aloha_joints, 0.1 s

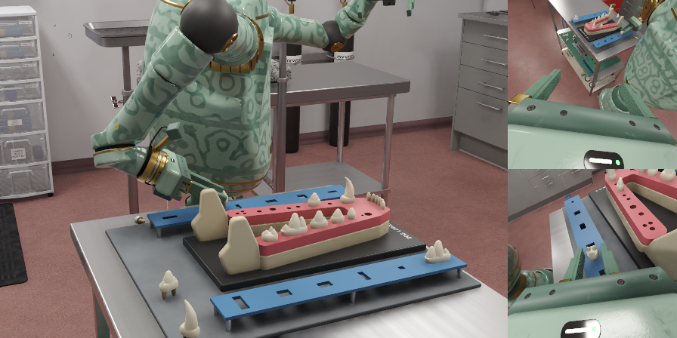R joints 7 109 -129 121 25 114 122, 64 -448 65, 85 23 -48, 24 -97 -5, 31. L joints 77 38 -27 102 -99 118 -77, 433 133 342, -18 -82 -54, -96 26 -8, 110. Torso joints 288. Base. Camera 183 -1660 531, -4 95 -32, 100 4 1
[1.352, 0.668, -0.464, 1.783, -1.729, 2.066, -1.341, 1.00, 0.117, 1.909, -2.252, 2.110, 0.440, 1.990, 2.124, 0.28, 0.288, 0.000, 0.000, 0.000]

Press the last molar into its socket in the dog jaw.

[1.351, 0.669, -0.464, 1.782, -1.729, 2.066, -1.343, 1.00, 0.090, 1.952, -2.245, 2.141, 0.430, 1.983, 2.141, 0.32, 0.288, 0.000, 0.000, 0.000]
